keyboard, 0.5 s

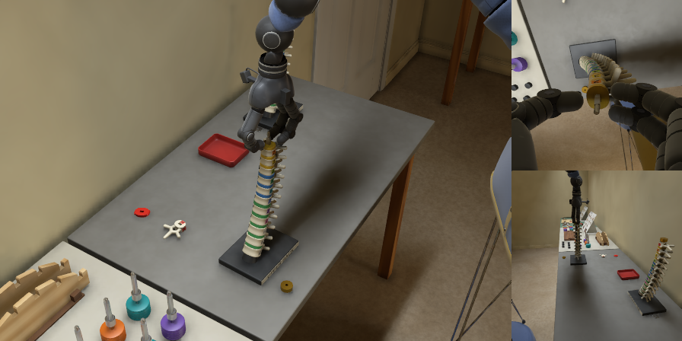R 29 857 1170, -4 100 -6, 72 7 69, 30, tips 0 -27 158, 15 25 160, -15 26 160. Base. Camera 1183, 0 62 78, 100 0 0

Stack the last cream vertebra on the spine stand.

> a12 r36 w14 q5 z7 thumb 0 -4 0 index 0 5 0 middle 0 4 0
